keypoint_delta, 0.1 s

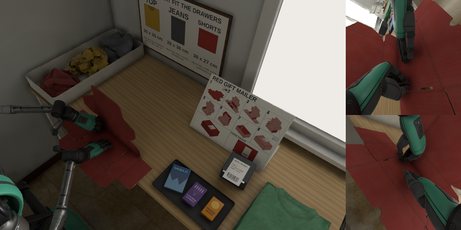R -369 1085 656, 0 100 1, 35 0 94, 31, tips 55 104 74, 27 144 96, 4 154 101, -17 145 97, -40 123 85. L -391 1054 808, 13 92 37, -94 -1 35, 0, tips 16 -37 123, 21 -49 124, 4 -51 123, -12 -53 120, -27 -57 108. Base. Camera 1854, 1 76 65, 100 -1 0

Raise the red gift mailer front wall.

R501508502502497505491501477t500500500i500501499m500485514r500500500l500500500 L499509499504499504505498505t502476490i498515492m501506497r500501500l500500500 B500500500
